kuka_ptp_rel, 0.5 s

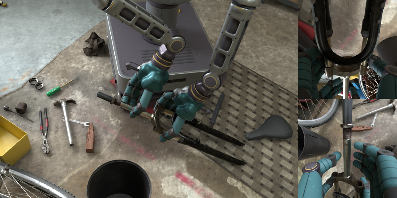R joints 46 110 30 91 32 -82 96, 511 -234 300, 19 -46 -87, -96 11 -27, 42, tips 0 -36 232, 37 34 234, 0 34 235, -37 34 234. L joints 3 113 -9 54 44 23 125, 556 -98 215, -10 -45 -89, 97 -24 2, 116, tips 0 77 232, 37 -66 235, 0 -67 234, -37 -74 234. Torso joints 23. Camera 1372 -420 1402, -62 18 -76, 20 98 7

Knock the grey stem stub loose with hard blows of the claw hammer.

R: PTP_REL {A1 -0.01, A2 0.01, A3 0.01, A4 -0.05, A5 0.01, A6 0.03, A7 -0.03}
R: GRIP(27.7)
R: SET_thumb({thumb_x 0.0, thumb_y 7.4, thumb_z 0.4})
R: SET_index({index_x 0.0, index_y -6.1, index_z -0.1})
R: SET_middle({middle_x 0.0, middle_y -7.9, middle_z -0.1})
R: SET_ring({ring_x 0.0, ring_y -6.1, ring_z -0.1})
L: GRIP(101.3)
